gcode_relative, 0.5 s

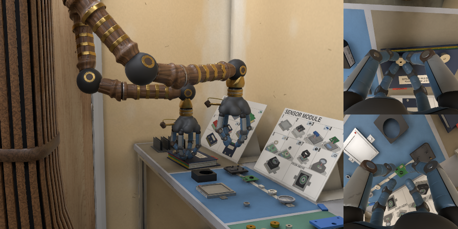R 719 -88 159, -1 1 -100, 92 39 0, 40, tips 0 -30 179, 30 0 179, 0 29 178, -30 0 179. L 544 110 52, 0 0 -100, -90 44 0, 18, tips 0 19 178, 19 0 177, 0 -18 178, -19 1 178. Base. Camera 420 -1686 525, 3 99 -16, 100 -3 0

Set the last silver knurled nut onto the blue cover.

T1 G91 G1 X0.1 Y0.4 Z-0.1 A0.0 B0.0 C0.0 S40.0
T2 G91 G1 X0.7 Y-0.3 Z-0.3 A-0.1 B0.0 C-53.1 S3.1
